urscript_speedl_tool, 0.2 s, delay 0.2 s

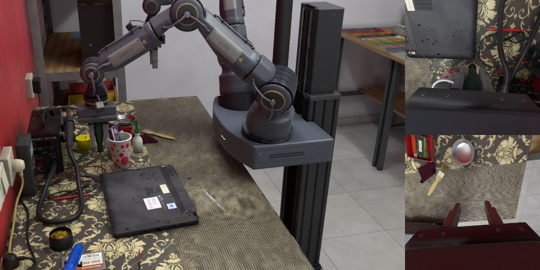R -186 515 1838, 0 100 0, -24 0 97, 50. L -307 618 1327, 0 100 0, -97 0 -24, 26. Base. Camera 747, 0 41 91, 100 -1 0

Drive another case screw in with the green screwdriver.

speedl(in_tool([0.000, 0.000, 0.000, 0.00, 0.00, 0.00]), a=5) # right
rq_move(138) # right
speedl(in_tool([-0.002, -0.001, 0.010, 0.00, 0.00, 0.00]), a=5) # left
rq_move(255) # left
set_base([0.000, 0.000, 0.00])
